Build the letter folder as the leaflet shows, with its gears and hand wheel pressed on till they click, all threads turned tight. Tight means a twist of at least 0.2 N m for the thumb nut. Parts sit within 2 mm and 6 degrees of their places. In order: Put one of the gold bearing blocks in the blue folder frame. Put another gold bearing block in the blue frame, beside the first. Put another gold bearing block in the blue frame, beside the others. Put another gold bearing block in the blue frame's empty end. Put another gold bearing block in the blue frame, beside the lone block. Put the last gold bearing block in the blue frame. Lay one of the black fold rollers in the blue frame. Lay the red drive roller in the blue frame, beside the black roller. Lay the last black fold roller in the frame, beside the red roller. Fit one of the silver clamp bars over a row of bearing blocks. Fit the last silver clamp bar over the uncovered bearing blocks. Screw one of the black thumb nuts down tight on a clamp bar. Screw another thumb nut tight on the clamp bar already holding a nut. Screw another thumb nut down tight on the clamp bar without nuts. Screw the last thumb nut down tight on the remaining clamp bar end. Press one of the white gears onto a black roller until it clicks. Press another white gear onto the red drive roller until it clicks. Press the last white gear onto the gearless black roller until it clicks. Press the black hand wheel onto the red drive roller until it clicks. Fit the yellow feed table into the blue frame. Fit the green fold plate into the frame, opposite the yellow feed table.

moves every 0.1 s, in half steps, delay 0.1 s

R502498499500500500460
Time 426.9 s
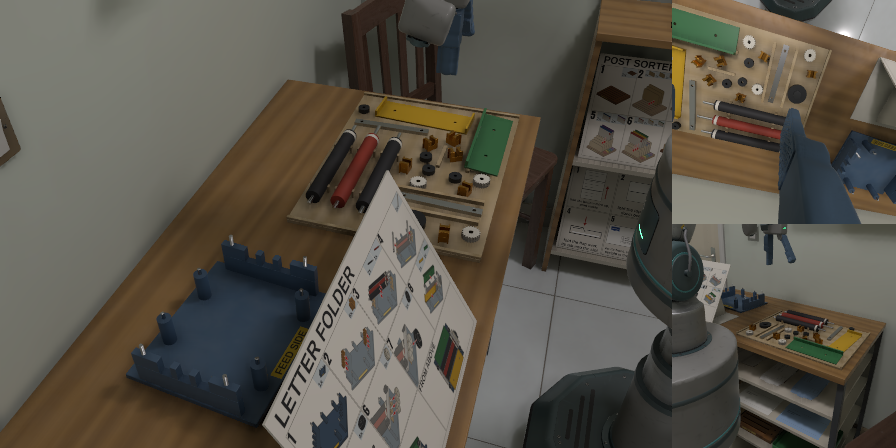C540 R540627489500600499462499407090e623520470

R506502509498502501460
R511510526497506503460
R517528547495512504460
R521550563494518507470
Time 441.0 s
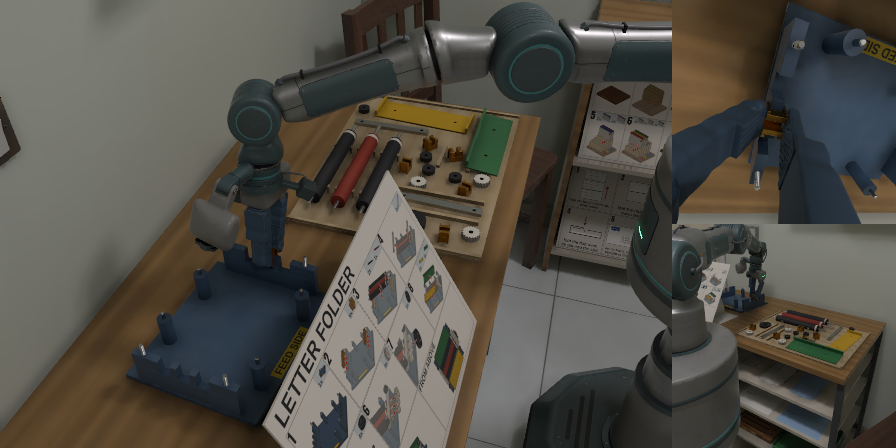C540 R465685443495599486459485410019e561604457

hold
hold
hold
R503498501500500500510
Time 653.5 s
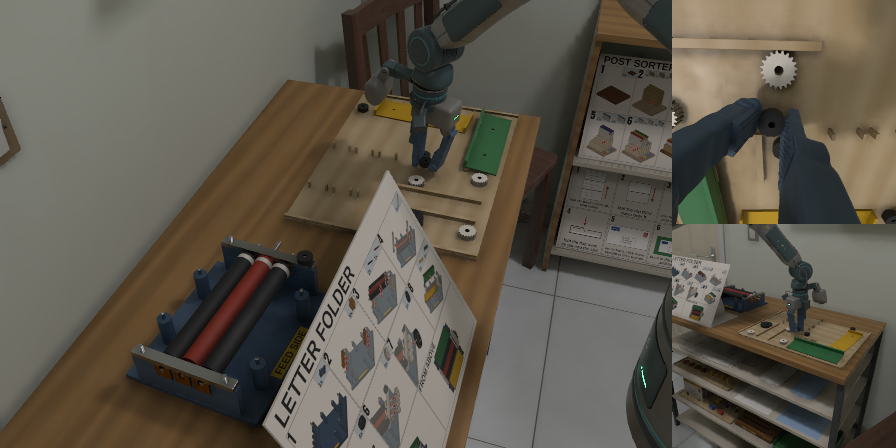C540 R536693522495600504419493558024e583570460

R471468454501422494500
R466474448502410495500
R464478443503404495500
R462476441501404496500
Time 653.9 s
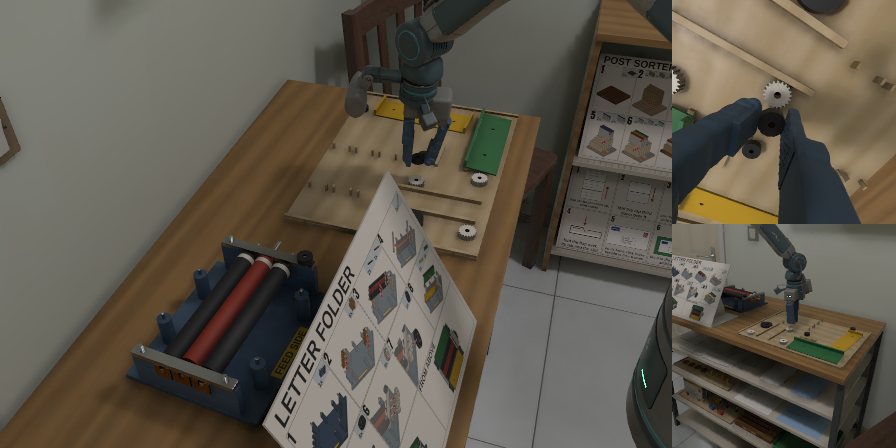C540 R529687513496600504400495507024e580564454

R463478439502404496500
R461478440501404496500
R461476438500404496500
R459476436500404496500
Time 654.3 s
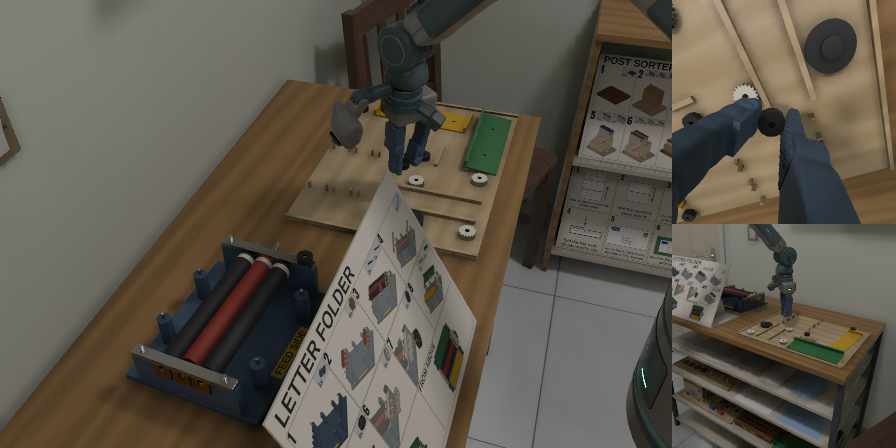C540 R520683500497600503423499436024e576559445

R458474435501404496500
R458476434501402494500
R458476434500402496500
R458476437499404496500
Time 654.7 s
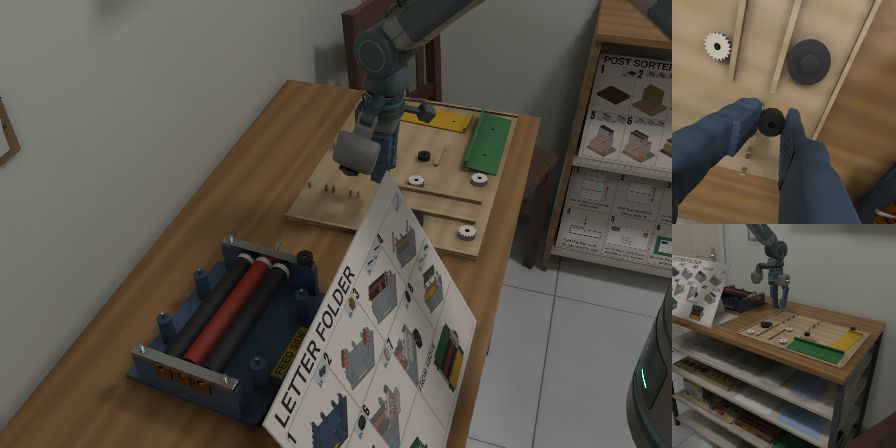C540 R513679489498600502473502404024e573556440

R458476436499404496500
R460476436500404496500
R460476439498404498500
R462476440499404497500
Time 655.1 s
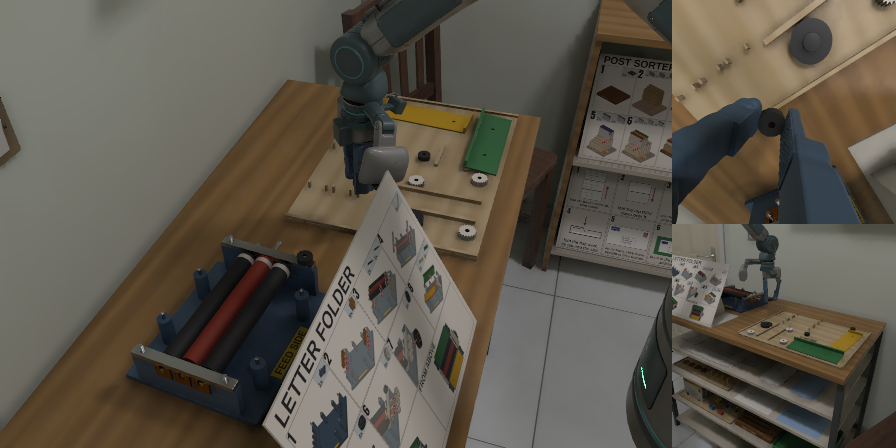C540 R503674475499600501548501412024e568554431

R463478443497402496500
R464480443498404496500
R468482448497410497500
R470486452499420498500
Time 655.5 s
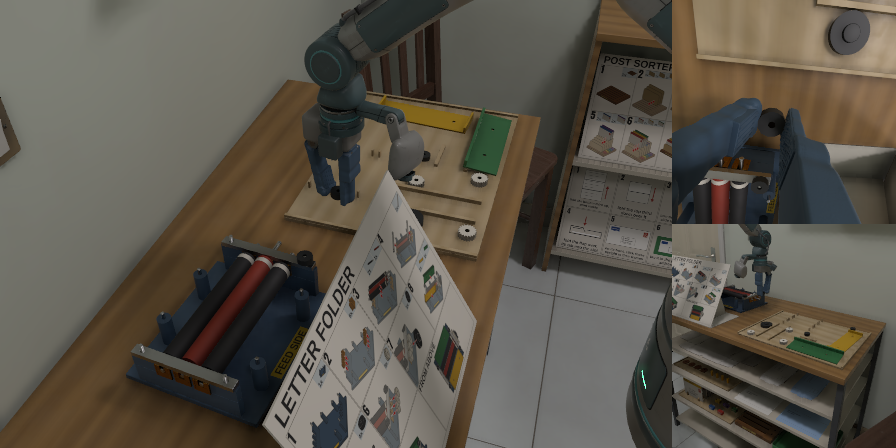C540 R496671465501600500589499454024e565553426

R478496464498438501500
R487506475498458501500
R496506488500480500500
R500500496500494500500
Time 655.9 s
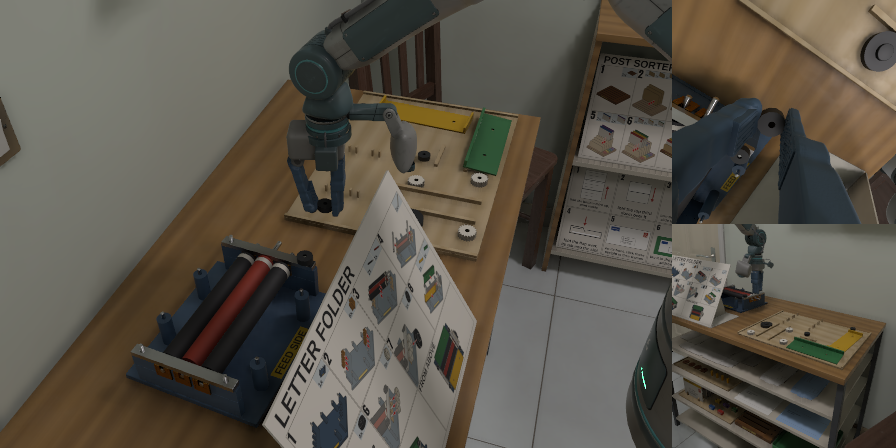C540 R492671458501600500600499492024e563554422

hold
R502498500500500500500
hold
B504500500
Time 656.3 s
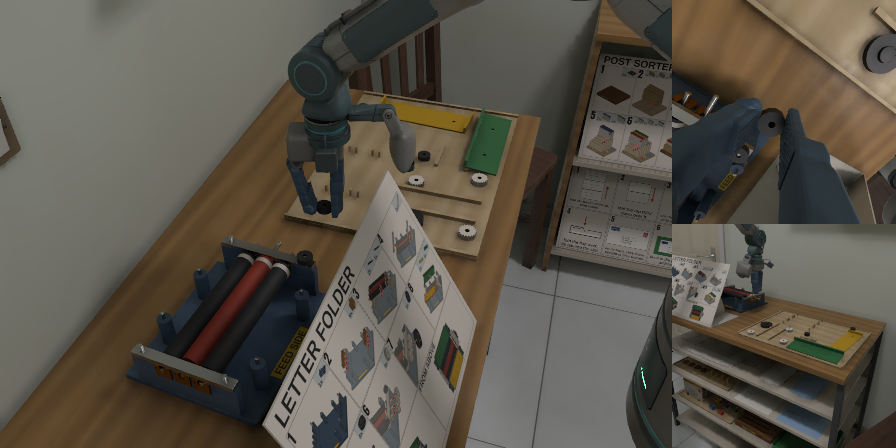C540 R492671458501600500600499493024e563554422

B515500500
B530501500
B543501500
B550501500
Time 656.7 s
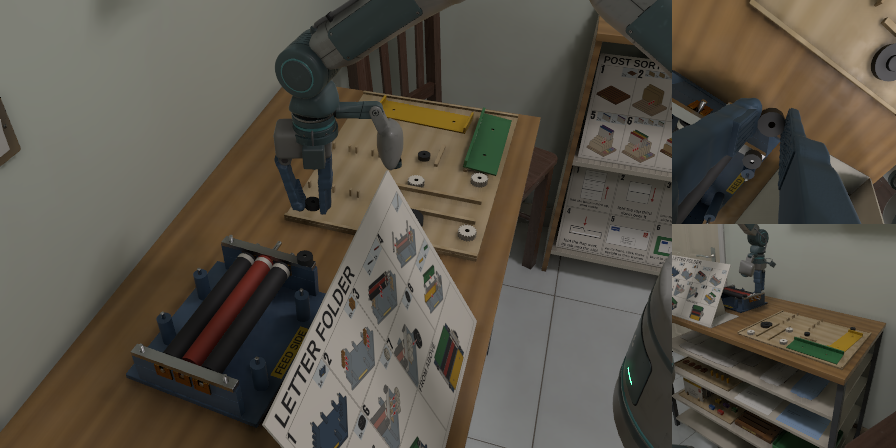C540 R485671461501600500600499493024e557555424

B551501500
B545501500
B533501500
B517500500
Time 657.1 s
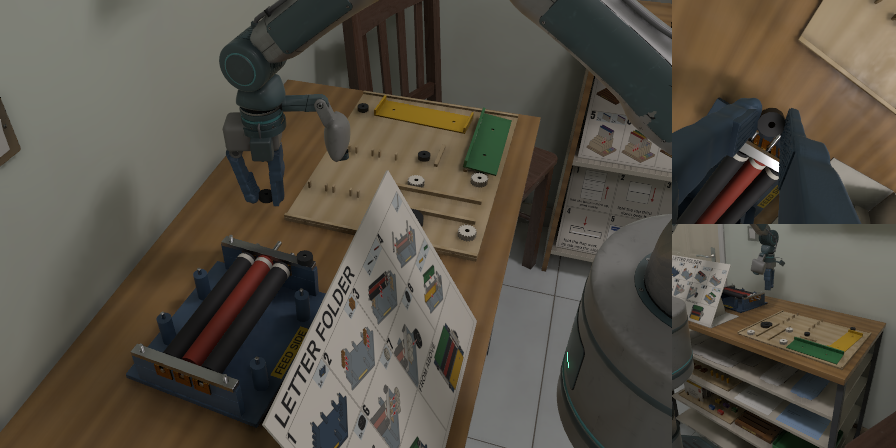C540 R465672468502600500600498493024e536554432

hold
R506494498
hold
hold
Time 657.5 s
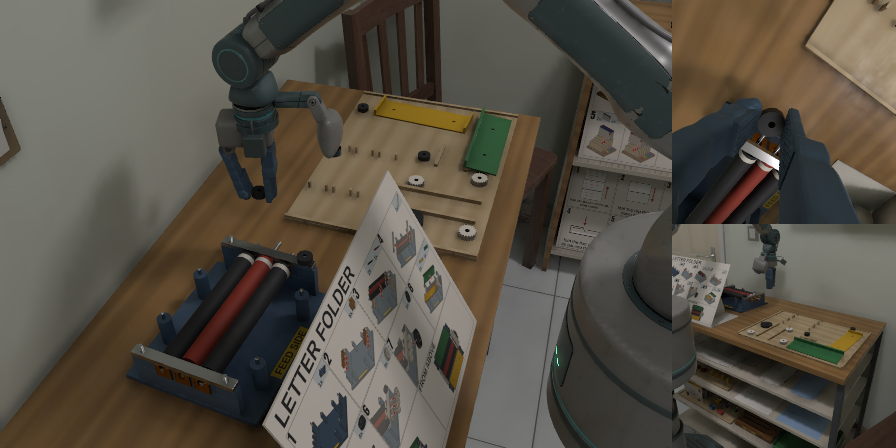C540 R465671469501600500600499493024e535553432

hold
hold
hold
R488498479
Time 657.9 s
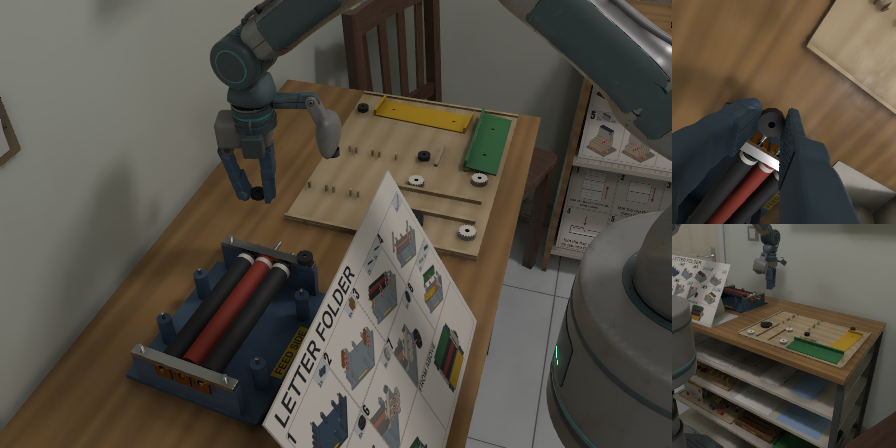C540 R465671469501600500600499493024e535554433

R473498458
R455498435
R450502426
R461514439
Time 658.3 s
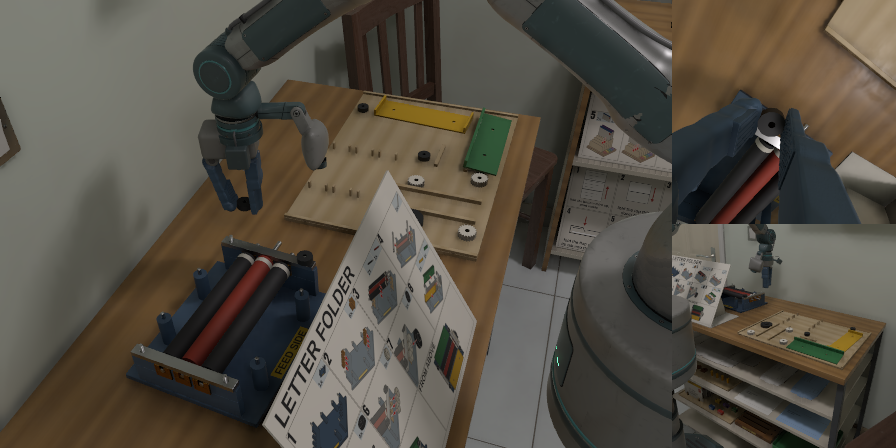C540 R458671460502600500600498493024e532555429

R477522464
R493516486
hold
hold
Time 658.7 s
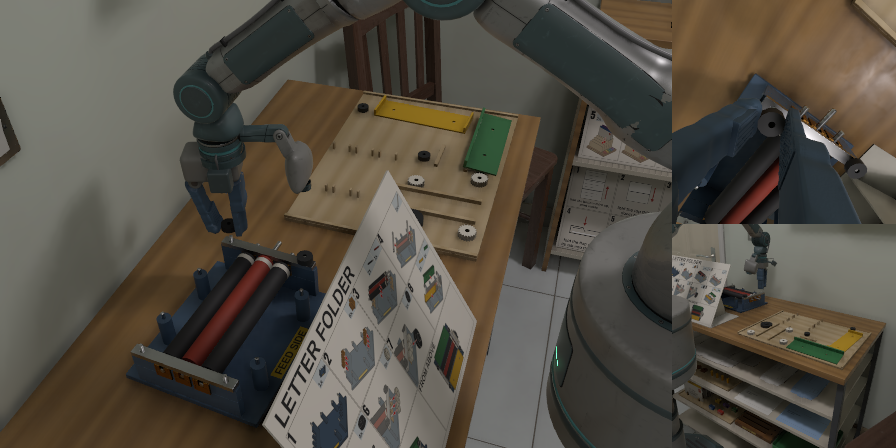C540 R454675453502600500600498493024e528559425

hold
hold
R502498500
R502498502
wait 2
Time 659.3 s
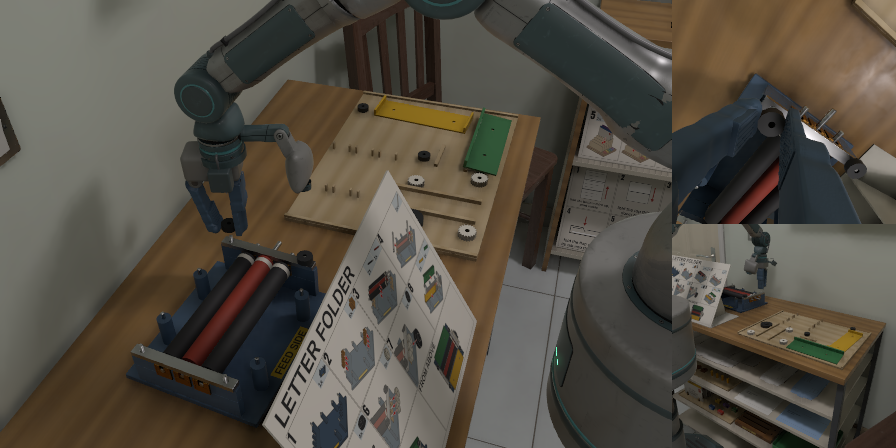C540 R454675453502600500600498493024e528559425

hold
R504504498499496490500
R504510498499492482500
R502518498499494484500
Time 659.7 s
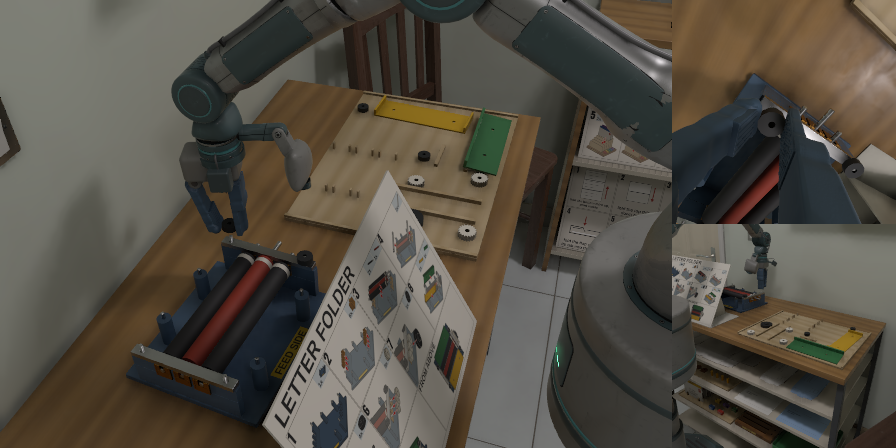C540 R454676453508600499600492496024e526563425

R500518500
R504516500
R504512500
R504508500
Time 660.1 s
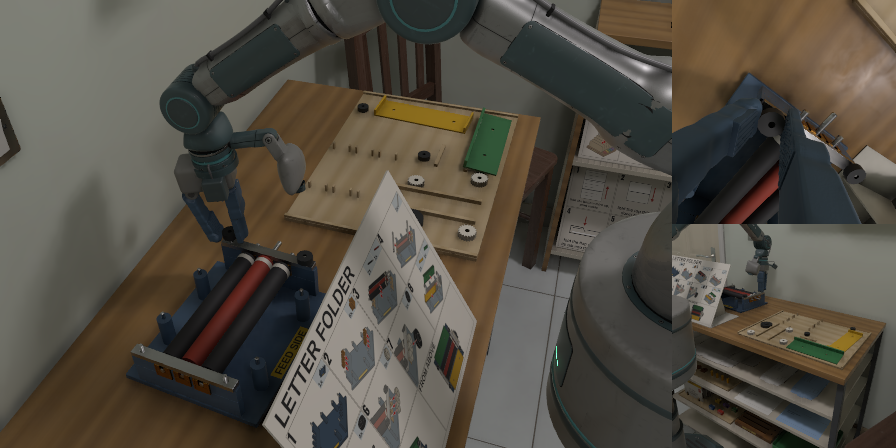C540 R454679453511599499599489496024e524566426

hold
hold
R502500500500500500514
hold
hold
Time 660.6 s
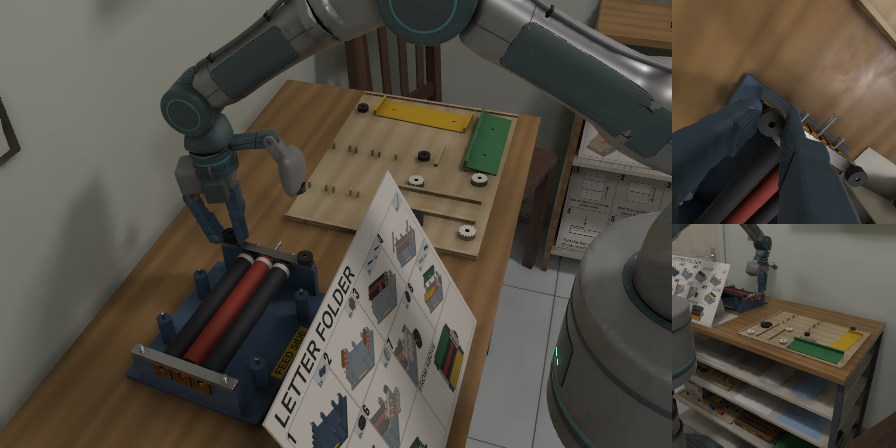C540 R454680453511599499599489496030e524566426

R502500500
hold
hold
R500498492500500506500
R497496478501500518500
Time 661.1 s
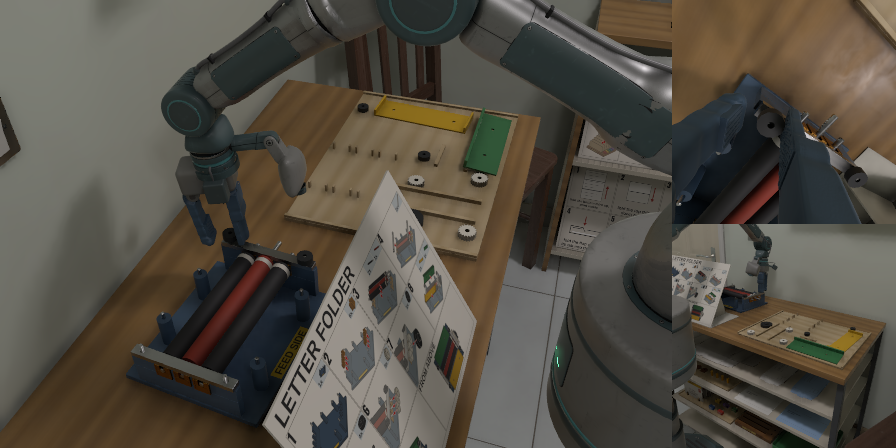C540 R454680453510600499599490496038e524566426

R496494468501500522500
R492494468
R489496478
R486498489
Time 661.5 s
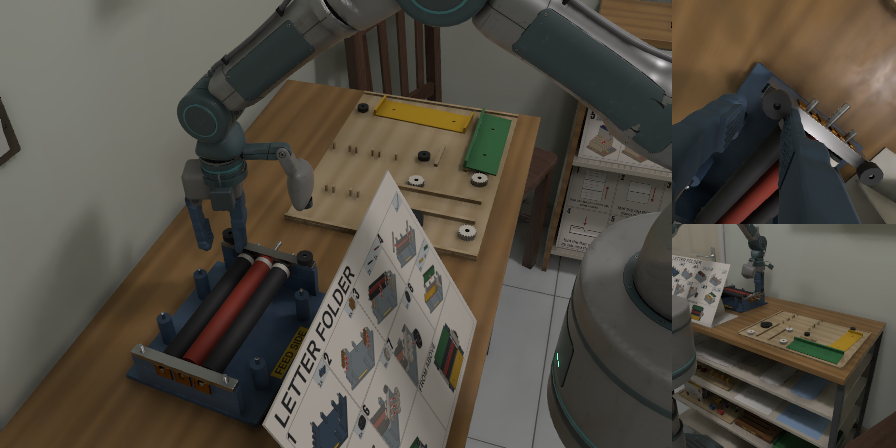C540 R453680448500600500600500496038e527560423

R478496495
R468496505
R465496519
R469496533
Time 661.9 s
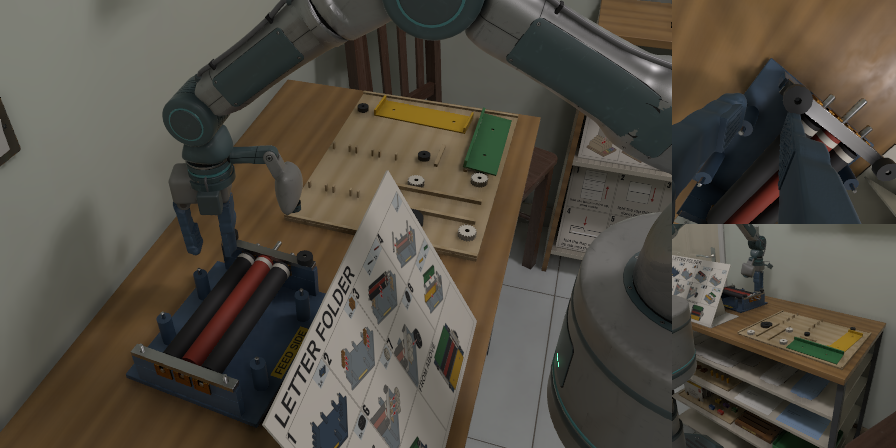C540 R448680446501600500600499496038e525563422

R484496543
R498496544
R512496542
R525496541
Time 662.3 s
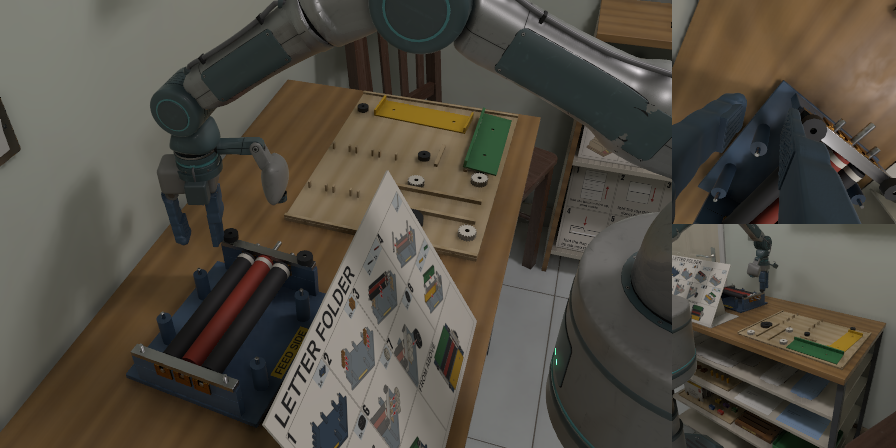C540 R443680454499600500600501496038e523569426

R539496533
R545496518
R544496506
R540496493
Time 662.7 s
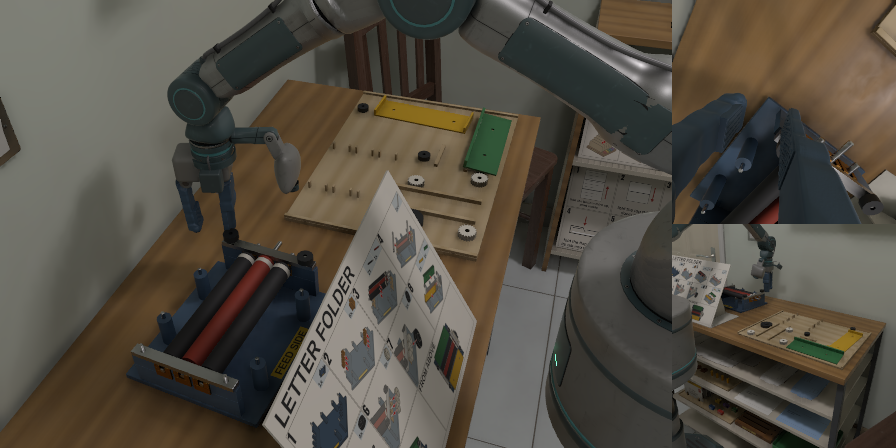C540 R449680460499600500600501496038e525566429

R525496483
R513496479
R505498466
R500498446
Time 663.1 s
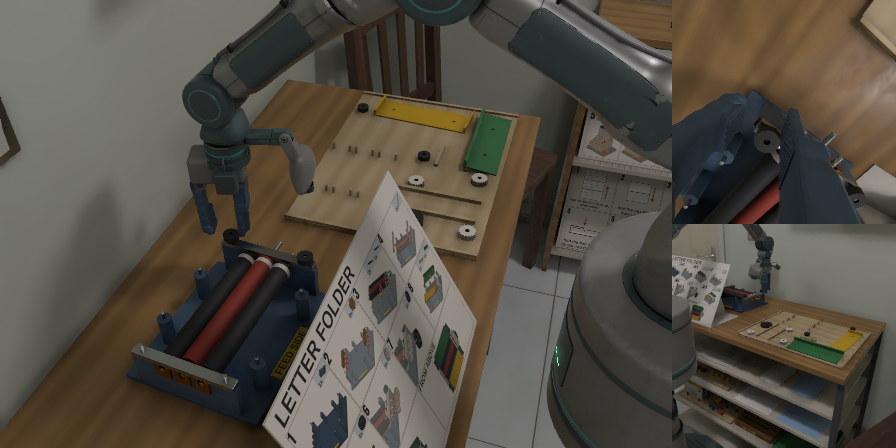C540 R454680457500600500600500496038e527562428

R496496440
R492496454
R487496474
R483496487
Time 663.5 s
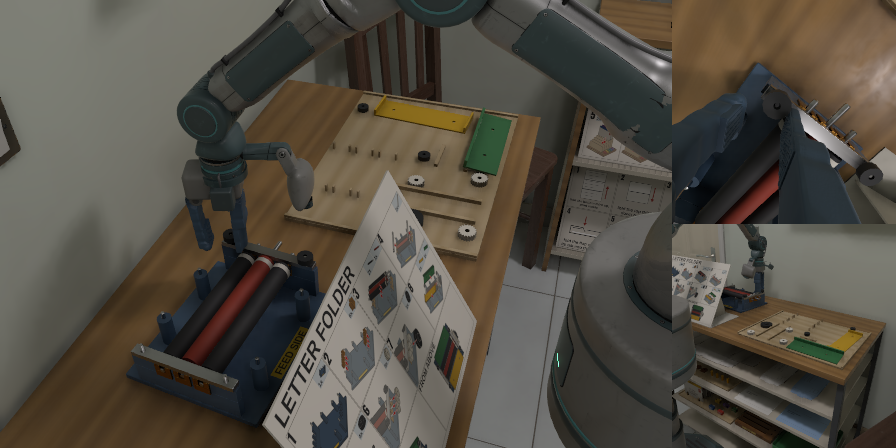C540 R453680448500600500600500496038e527560424

R476496495
R468496505
R467496519
R471498533
